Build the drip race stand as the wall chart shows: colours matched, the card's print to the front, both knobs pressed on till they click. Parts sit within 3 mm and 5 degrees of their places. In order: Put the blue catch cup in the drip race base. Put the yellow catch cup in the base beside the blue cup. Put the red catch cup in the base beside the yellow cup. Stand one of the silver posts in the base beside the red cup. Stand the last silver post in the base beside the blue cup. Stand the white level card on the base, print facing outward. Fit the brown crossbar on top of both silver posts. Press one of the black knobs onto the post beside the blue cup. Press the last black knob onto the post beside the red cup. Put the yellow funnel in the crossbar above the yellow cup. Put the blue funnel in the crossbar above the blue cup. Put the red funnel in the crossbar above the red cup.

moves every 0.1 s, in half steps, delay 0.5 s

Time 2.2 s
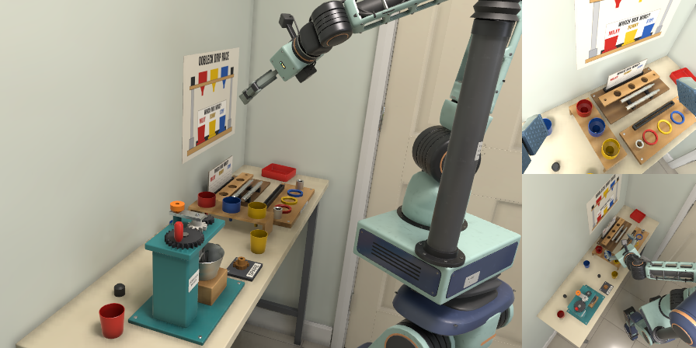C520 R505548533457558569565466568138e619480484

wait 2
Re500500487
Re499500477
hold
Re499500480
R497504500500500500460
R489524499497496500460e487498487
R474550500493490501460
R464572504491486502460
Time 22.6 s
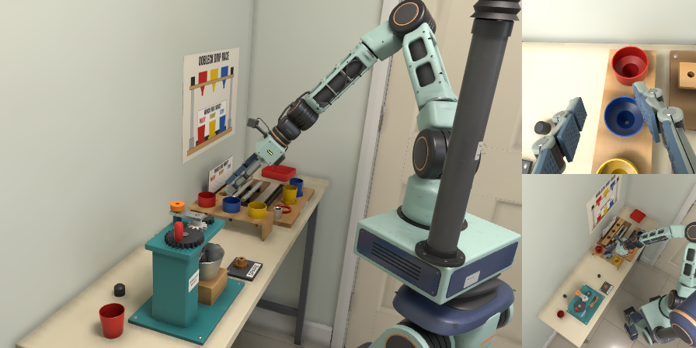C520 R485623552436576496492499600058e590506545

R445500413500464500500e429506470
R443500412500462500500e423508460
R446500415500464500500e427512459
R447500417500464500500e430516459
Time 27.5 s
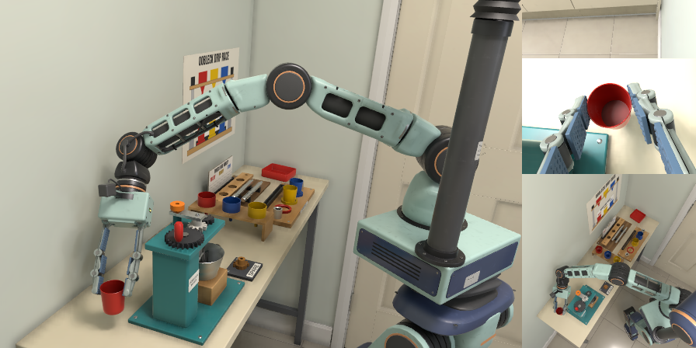C520 R438629443496577436400500506046e519535488

R520438587502526499500
R527448589500526500500
R535458593499528498500
R542470595499528498500
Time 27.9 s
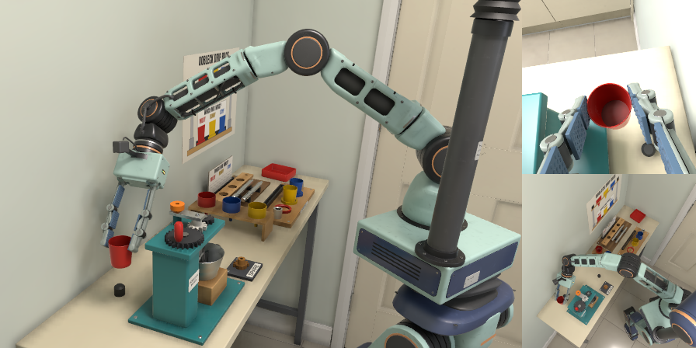C520 R439612459484576437403500525046e528519494

R546478597500528500500
R550486596502526499500
R553494591502524499500
R555500592502524499500
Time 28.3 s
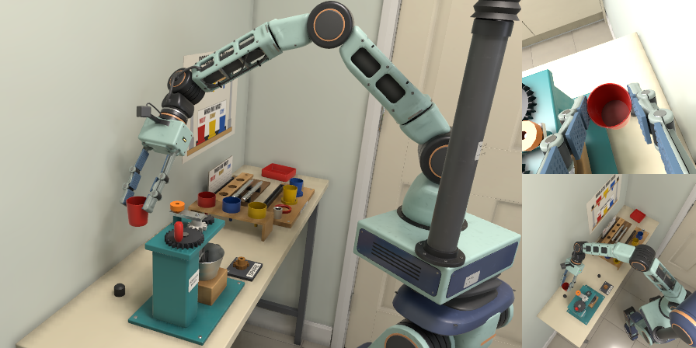C520 R445600479471576442410500544046e540506500

R556500594499524498500
R556500594499526498500
R556502594502526499500
R558500592502524499500
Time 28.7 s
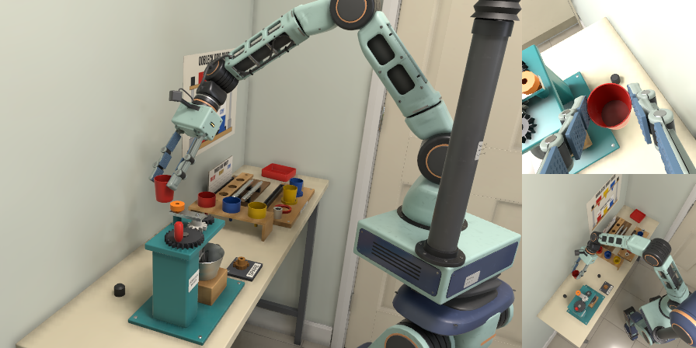C520 R456597500460576450422500562046e552498504

R559500594502524499500
R557502595500526500500
R558504592500526500500
R559510591500526497500
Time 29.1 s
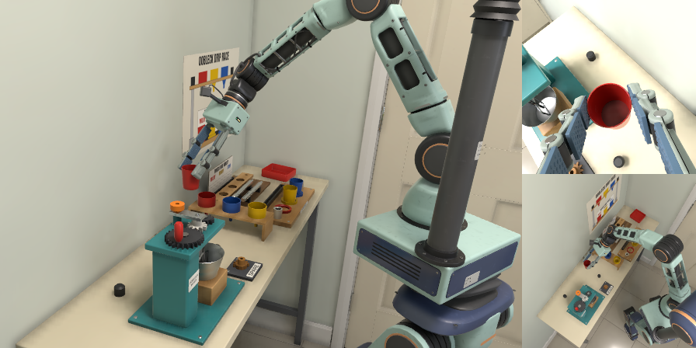C520 R468597521451576458435500576046e560493508

R562516589500528497500
R566526583500528500500
R567534579500528500500
R568542576502528499500
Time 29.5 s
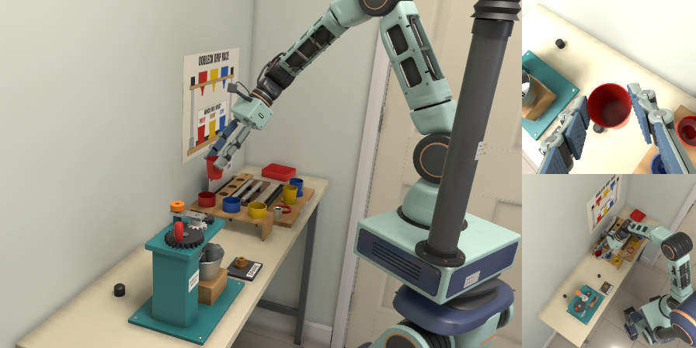C520 R479597539445576467449500586046e566491510

R569550568502528499500
R571558561500526500500
R568564555500526500500
R566568552502526499500
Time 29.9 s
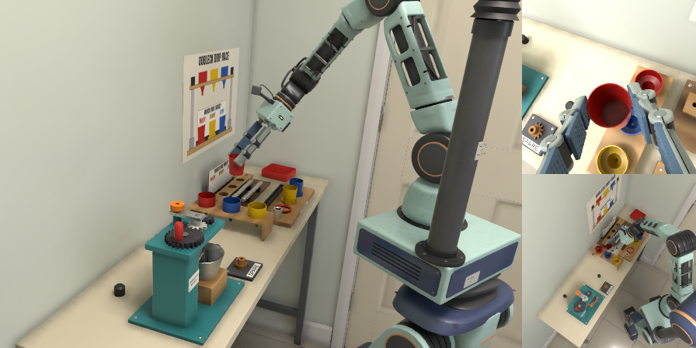C520 R493602558439577479468501595046e570491515

R568570548500526497500
R569572547500526497500
R563566542500524500500
R548552533500520500500
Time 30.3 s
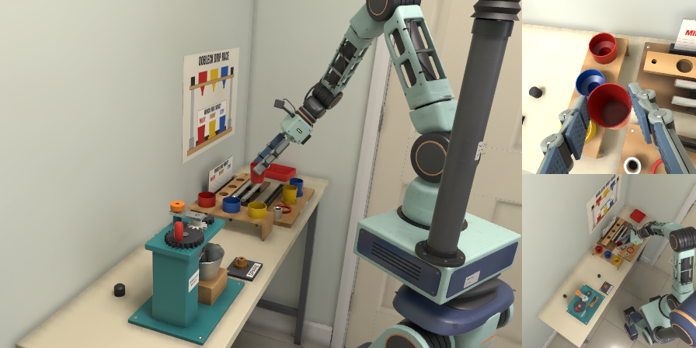C520 R509613573436576492488501599046e573494522

R532534523502512499500
R513514510
hold
R499500498500502500500
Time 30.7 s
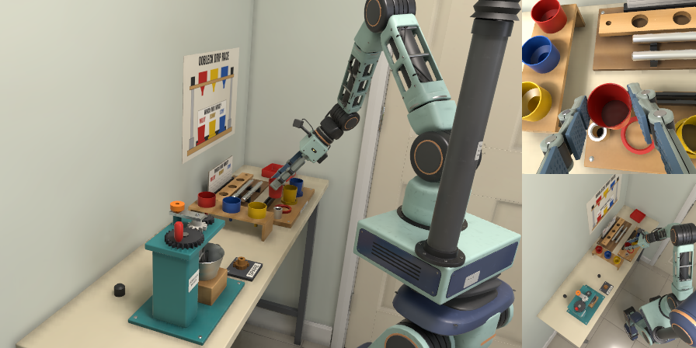C520 R523629584436577504508501600046e575500533

hold
hold
R500506500
R503516500500498500500
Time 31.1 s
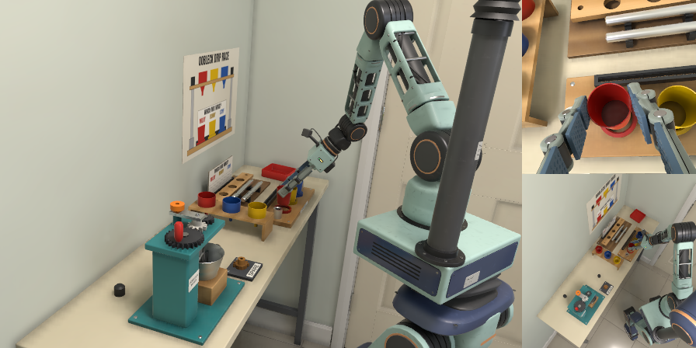C520 R529635588437577509515500599046e576504539

R501524502
R500524500
R502518499
R501510502
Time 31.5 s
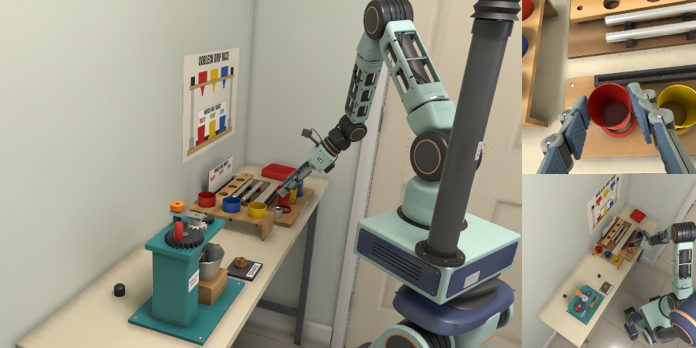C520 R529635588437577510516500599046e576504539

hold
R499502498
hold
R500500500
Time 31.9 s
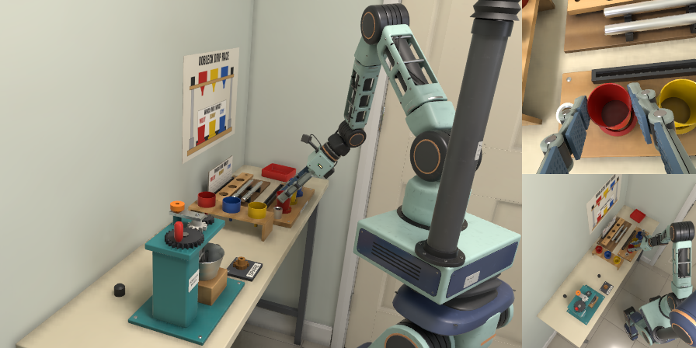C520 R529640588437577509515501599046e575507542

R500500500500500500512
hold
hold
hold
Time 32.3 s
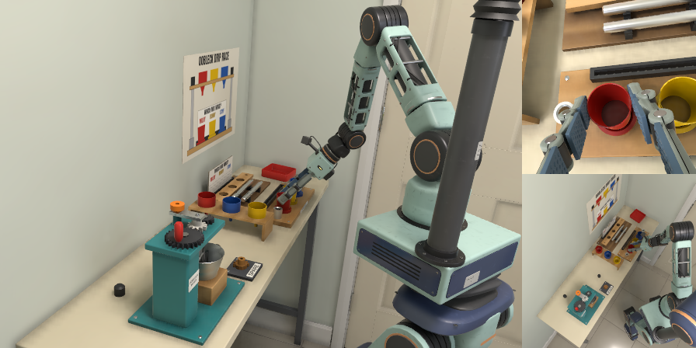C520 R529641588437577509515500599046e575508543

hold
hold
R508476501
R516452500499502498500
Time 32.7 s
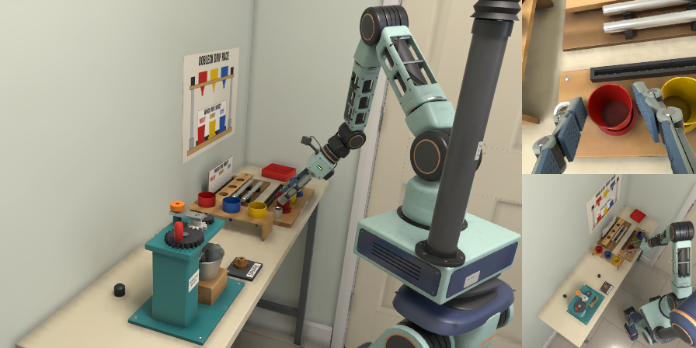C520 R529641588437577509515500599058e575508542

R512448505493508498500
R499462511485516497500
R491474520478520495500
R488480523474522493500
R485484525474524493500
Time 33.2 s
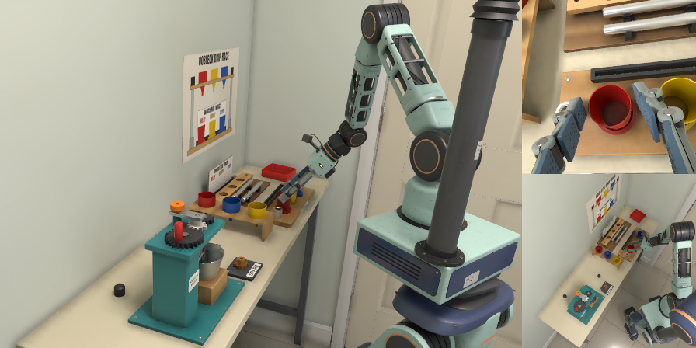C520 R531636588437577510516501599058e577504539

R485486525475526495500
R483488524475526495500
R483492524475524495500
R483496524474524493500
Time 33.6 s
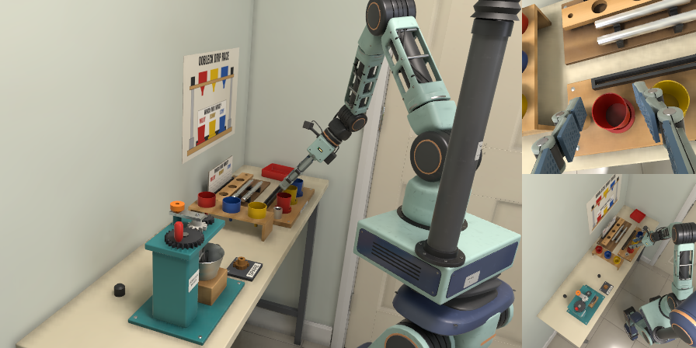C520 R530629591440580507527512595058e576502536

R483500524474524493500
R482502522475524495500
R485504523475526495500
R485506523475526495500
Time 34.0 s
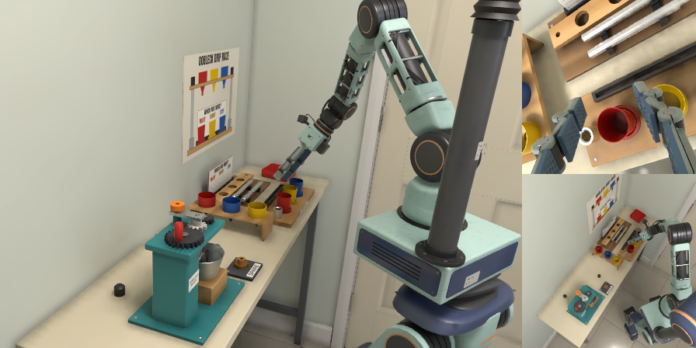C520 R526626597446584501547530583058e570504536

R484508521475524495500
R484510521475524495500
R485510520475524495500
R486512521475524495500
